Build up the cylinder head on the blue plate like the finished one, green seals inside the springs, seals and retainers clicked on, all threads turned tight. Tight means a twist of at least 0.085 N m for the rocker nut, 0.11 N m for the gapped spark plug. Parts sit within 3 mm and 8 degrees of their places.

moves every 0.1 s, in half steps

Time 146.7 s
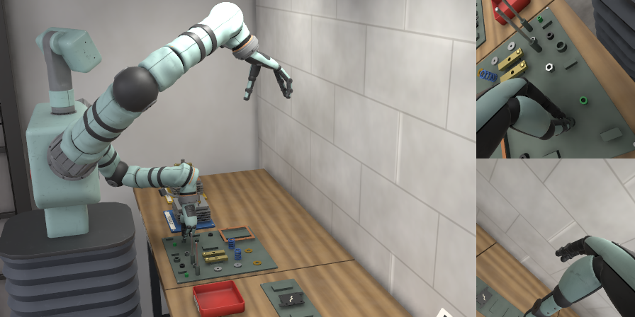C518 R518575607500600500597500524080t513490603i518589604m503590605e449558550 L453713707475592531455461580000t513470605i514456606m506463557e392670747

L497498500497500497500
L497498500496500496500
hold
L497498503497500497500
L497496503494500497500
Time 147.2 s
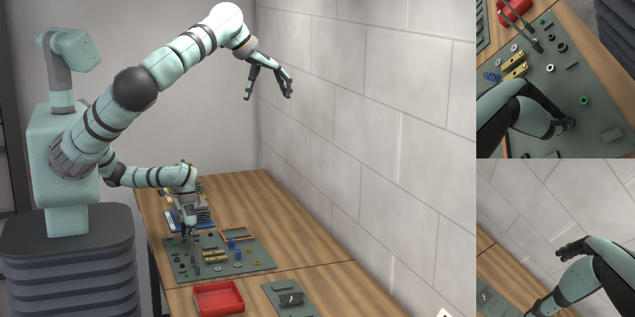C518 R518575607500600500597500524080t513490603i518589604m503590605e449558550 L453713707477593528454465581000t513470605i514457605m506463557e390671747

hold
L496498501497500497500
L497498503496500496500
L497498503496500496500
L496498501497500497500
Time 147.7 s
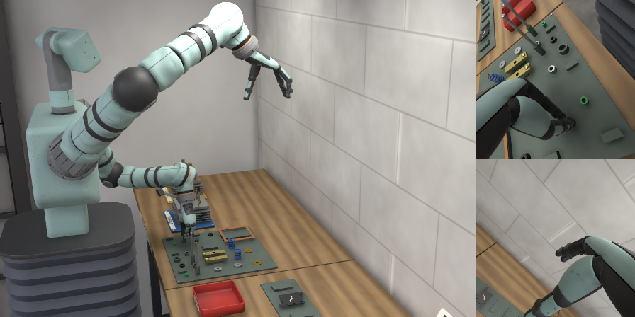C518 R518575607500600500597500524080t513490603i518589604m503590605e449558550 L453713707480595524453469583000t513470605i514457605m506463557e387671747

L497498503497500497500
L499498501497500497500
L499496501497500497500
L497494503494500497500
L496494501494500497500
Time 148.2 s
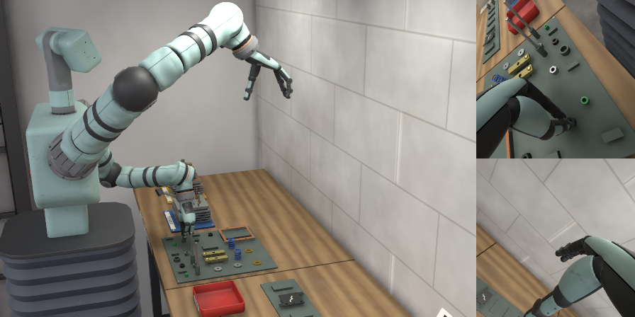C518 R518575607500600500597500524080t513490603i518589604m503590605e449558550 L453712707483596521452473584000t513470605i514457605m506463557e385671748

L497492500497500497500
L499490499497500497500
L499492499496500496500
L497492500496500496500
L497492503493500496500
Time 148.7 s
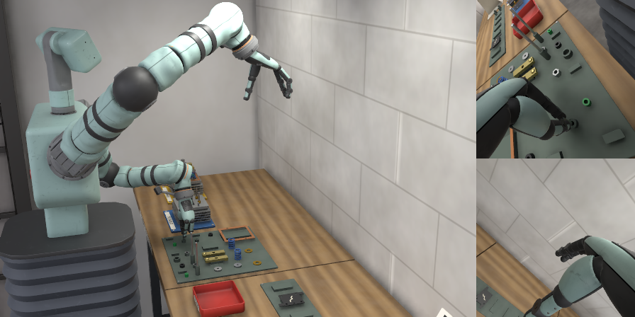C518 R518575607500600500597500524080t513490603i518589604m503590605e449558550 L453711707486597517452478585000t513470605i514457605m506463557e384671748

L497492503492500494500
L496490504492500491500
L494490503492500491500e478506494
L494492503490500493500
L496492504490500493500
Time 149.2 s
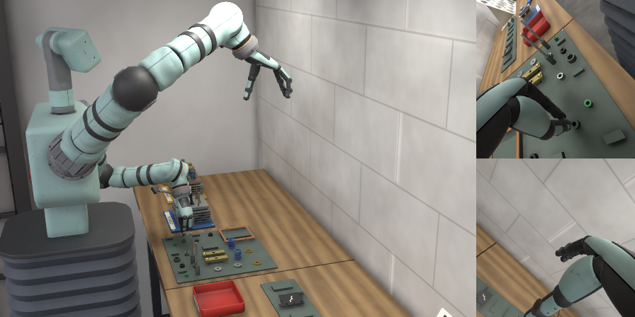C518 R518575607500600500597500524080t513490603i518589604m503590605e449558550 L452709707493599509450489586000t513470605i514457605m506463557e378672748

L496492504490500493500
L496492501489500491500
L496492504492500491500
L496492504493500493500
hold
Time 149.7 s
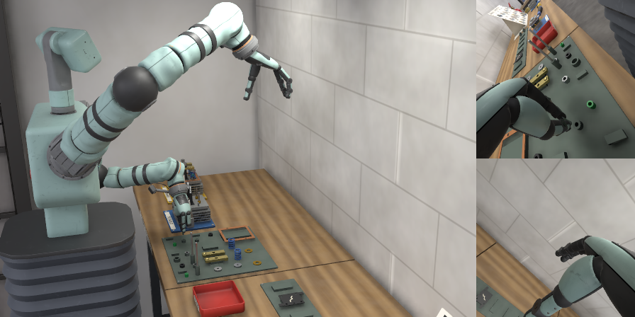C518 R518575607500600500597500524080t513490603i518589604m503590605e449558550 L452708708500600501450499587000t513470605i514457605m506463557e373673748

hold
hold
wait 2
L498484507499494499500
L497470517499488499500
L495464532499480499500
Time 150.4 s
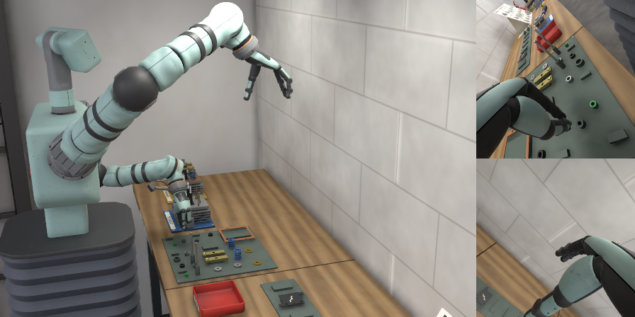C518 R518575607500600500597500524080t513490603i518589604m503590605e449558550 L452705710501600500446500584000t513470605i514457606m506463557e372672749

L493462545499472501500
L493462554497466500500e470486515
L493462556499464499500e467488509
L491466558500464500500e469488510
L493468556499464499500
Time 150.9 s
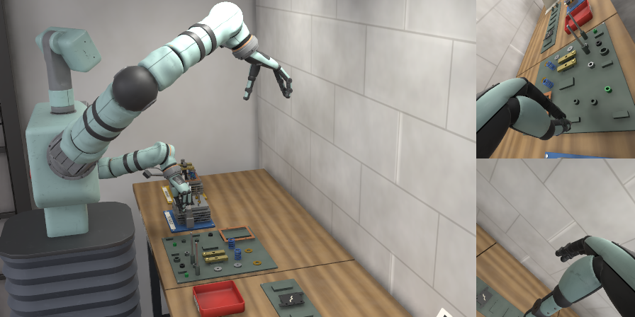C518 R518575607500600500597500524080t513490603i518589604m503590605e449558550 L450695724501600498423502563000t513470605i514456606m506463557e364668753

L494470555499464499500
L493472556499464501500
L493472556497464500500
L493474556499464499500e480492502
L493476556500464500500e483496500
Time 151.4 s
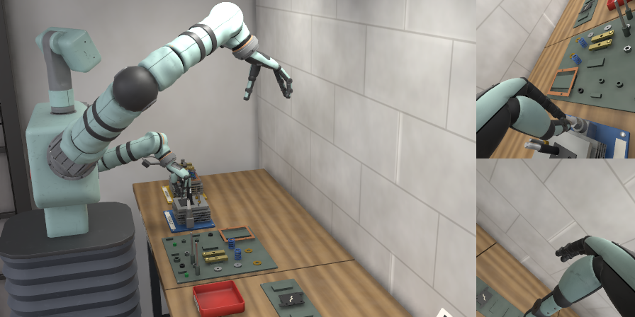C518 R518575607500600500597500524080t513490603i518589604m503590605e449558550 L449688740502600497406503533000t513470605i514456606m506463557e357664756

L493476556499464501500e486494502
L493480556499462501500
L494482555500462500500
L494484555499464499500
L493488556497464500500
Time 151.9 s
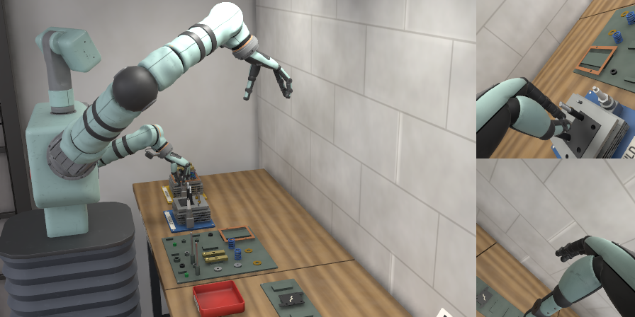C518 R518575607500600500597500524080t513490603i518589604m503590605e449558550 L448683756503600495400503498000t513470605i514456606m506463557e353662757

L491494555499464501500
L493502551499466501500e500508492
L493518542500472500500
L495534530500480500500
L497542514500490500500
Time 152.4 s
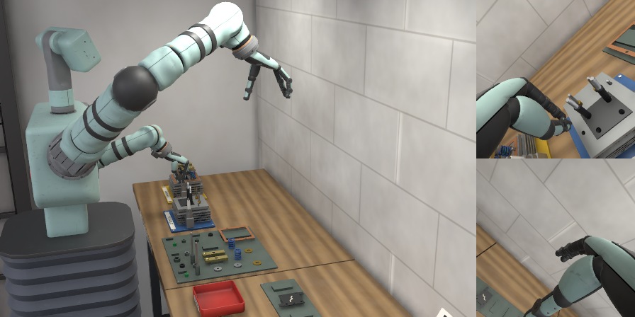C518 R518575607500600500597500524080t513490603i518589604m503590605e449558550 L446687769504600494405502470000t513470605i514456606m506463557e353664754

L498544504
L499538499
L497530497
L499516499
hold
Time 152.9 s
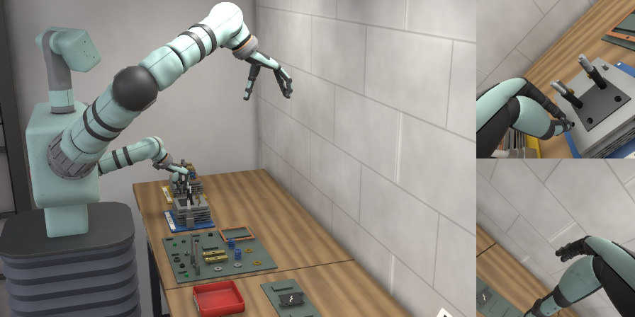C518 R518575607500600500597500524080t513490603i518589604m503590605e449558550 L446697769504600494405502469000t513470605i514456606m506463557e352668750

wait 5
L497494497
hold
hold
L497498500
hold
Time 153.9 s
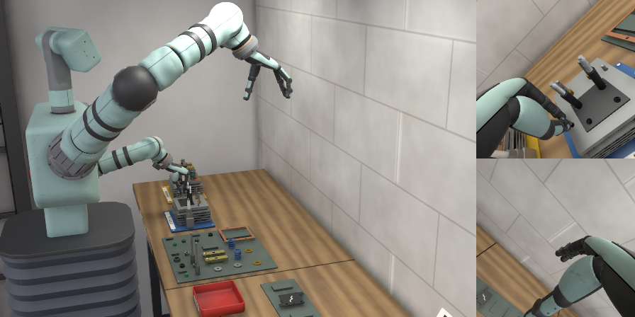C518 R518575607500600500597500524080t513490603i518589604m503590605e449558550 L446697769504600494405502469000t513470605i514456606m506463557e352668750

L496500498501498499500
L496502498503498497500
L499502499
L500502500
hold
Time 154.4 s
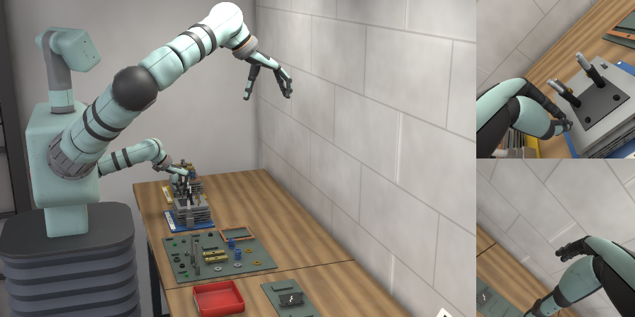C518 R518575607500600500597500524080t513490603i518589604m503590605e449558550 L446698769505600496405503468000t513470605i514456606m506463557e352668748

L497500500
hold
hold
hold
L499498499t501491497i501505498m500500499
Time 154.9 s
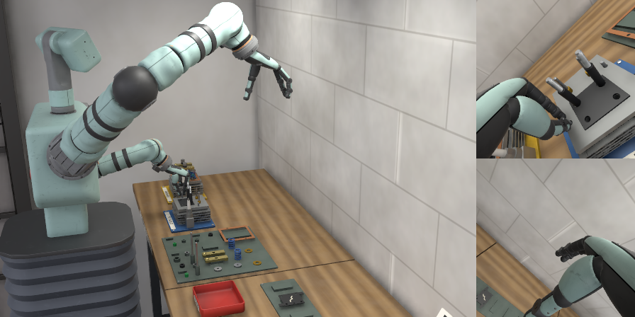C518 R518575607500600500597500524080t513490603i518589604m503590605e449558550 L446698769505600496405503468000t513470605i514456606m506463557e351668748

L499500499
Lt501490497i501506498m500499498
Lt500493498i500504499m500500499
Lt500498500i500501500m500500501
Lt500501500i500499500
Lt500501500i500499500
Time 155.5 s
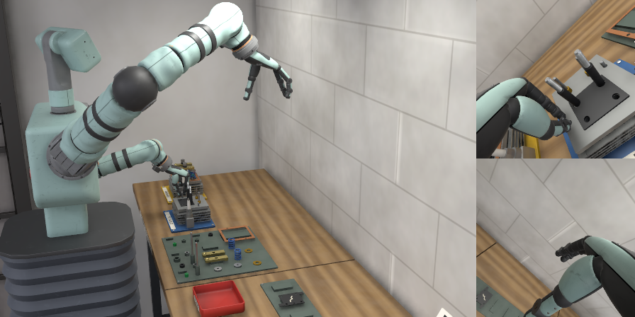C518 R518575607500600500597500524080t513490603i518589604m503590605e449558550 L446699769505600496405503468000t513471605i514456606m506463556e351669748

Lt501502500i500498501
Lt501502500i500497501
Lt500505499i499491500m500500501
Lt500506499i499491499m500500503
Lt500503500i499493499m500500504
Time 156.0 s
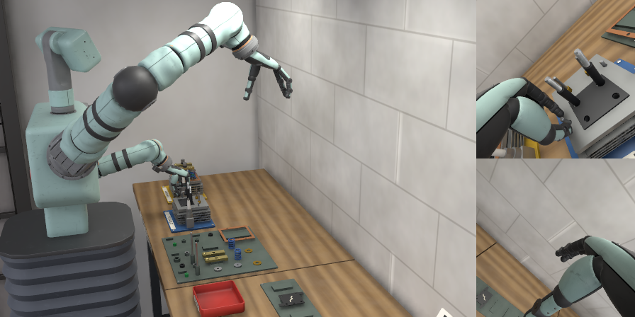C518 R518575607500600500597500524080t513490603i518589604m503590605e449558550 L446699769505600496405503468008t513477604i513449606m506463558e351669748

Lt500499500m500500502
L499494499t500501500i500496500m500500502
L499488499t500506500i500492500m500500502
L499484499t500512500i500488500
L503484500503500503500
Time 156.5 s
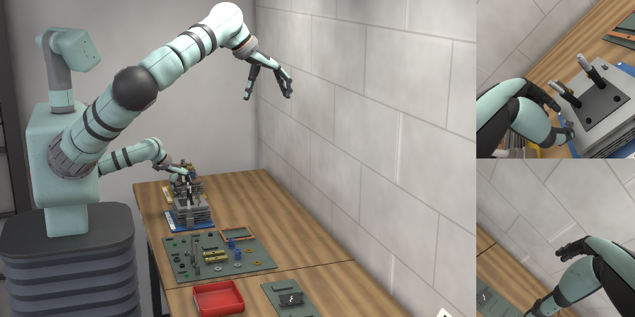C518 R518575607500600500597500524080t513490603i518589604m503590605e449558550 L446697769505600496405503468021t513484604i513437605m506463562e351668749

L508486500505500506500
L511488500505500506500m500500501
L510488502505500506500
L504492502
L500494500
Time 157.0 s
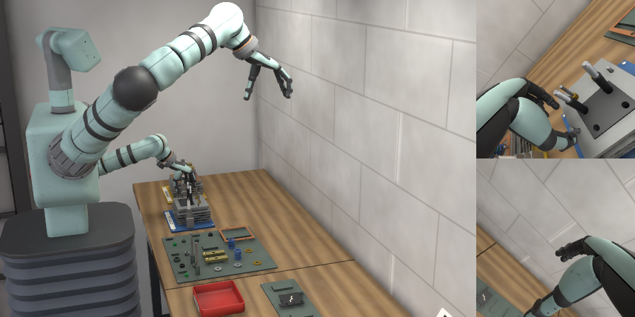C518 R518575607500600500597500524080t513490603i518589604m503590605e449558550 L449695770500600500405500468027t513488604i513434605m506463562e356667751

hold
hold
hold
hold
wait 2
L507498502
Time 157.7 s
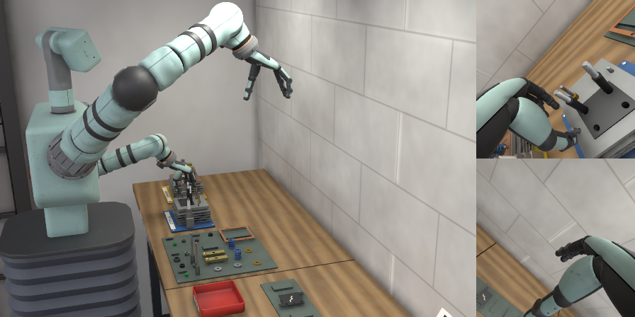C518 R518575607500600500597500524080t513490603i518589604m503590605e449558550 L449695770500600500405500468027t513488604i513434605m506463562e356667751

L514498503
L515498505
L514500503
L507504502
L501508501e504508493
